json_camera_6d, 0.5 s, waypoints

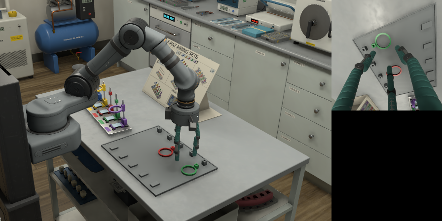R 65 156 1597, -2 89 46, -54 38 -75, 70. Base. Camera 951, 2 -88 -47
{"arm": {"position": [0.065, 0.156, 1.597], "rotation": [0.844, 0.266, -0.467, -0.536, 0.378, -0.755], "gripper": 0.070}, "base": [0.000, 0.000, 0.000]}

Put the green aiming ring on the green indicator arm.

{"arm": {"position": [0.087, 0.192, 1.579], "rotation": [0.865, 0.248, -0.436, -0.501, 0.397, -0.769], "gripper": 0.070}, "base": [0.000, 0.000, 0.000]}
